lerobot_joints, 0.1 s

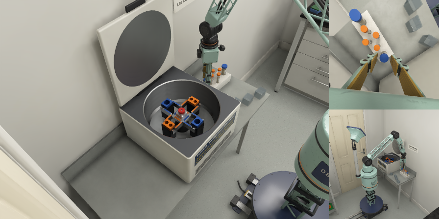R joints 97 51 106 0 22 -51, -59 -752 130, 0 0 -100, 71 70 0, 53. Torso joints 237. Base. Camera 875 -159 1167, -45 -46 -77, -66 74 -6
{"j1.pos": 96.7, "j2.pos": 51.4, "j3.pos": 106.1, "j4.pos": -0.3, "j5.pos": 22.4, "j6.pos": -51.0, "grip.pos": 30, "t1.pos": 237.2, "forward.pos": 0.0, "left.pos": 0.0, "turn_left.pos": 0.0}

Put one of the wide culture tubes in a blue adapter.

{"j1.pos": 96.7, "j2.pos": 51.4, "j3.pos": 106.1, "j4.pos": -0.3, "j5.pos": 22.4, "j6.pos": -51.0, "grip.pos": 7, "t1.pos": 237.2, "forward.pos": 0.0, "left.pos": 0.0, "turn_left.pos": 0.0}
